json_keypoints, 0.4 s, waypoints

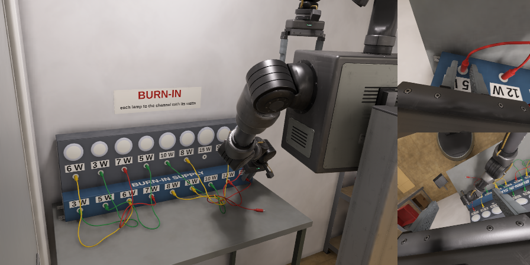R 314 48 634, 0 0 -100, 0 100 0, 110. L 636 41 49, 48 13 -87, -24 97 1, 25. Base. Camera -603 600 712, 92 -23 -32, -23 -97 5
{"right": {"points": [313.6, 48.4, 754.1, 313.6, -16.5, 634.1, 313.5, 113.5, 634.2]}, "left": {"points": [577.6, 26.0, 153.0, 630.2, 63.4, 49.3, 640.9, 19.2, 48.8]}, "base": [0.0, 0.0, 0.000]}

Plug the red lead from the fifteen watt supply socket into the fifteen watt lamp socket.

{"right": {"points": [312.8, 48.0, 754.3, 312.9, -16.9, 634.3, 312.8, 113.1, 634.3]}, "left": {"points": [563.9, 26.3, 171.5, 617.7, 62.6, 67.8, 627.1, 15.9, 67.3]}}
